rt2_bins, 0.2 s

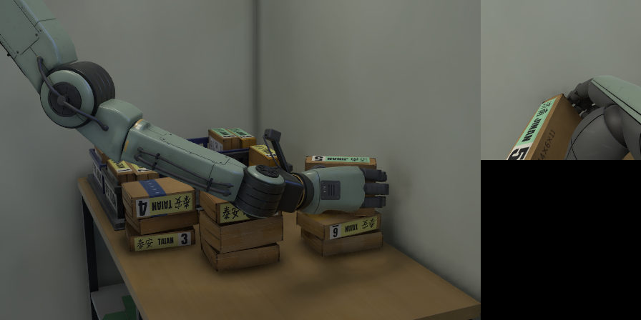R 725 -265 134, 62 72 -31, 77 -64 4, 115, tips 20 -25 141, 27 133 144, 4 130 149, -17 129 144. Base. Camera -22 -1221 521, 46 84 -27, 88 -48 -1

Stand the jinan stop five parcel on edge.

0 127 129 127 128 128 128 0 129 126 127 128 130 126 128 130 126 128 131 127 128 128 128
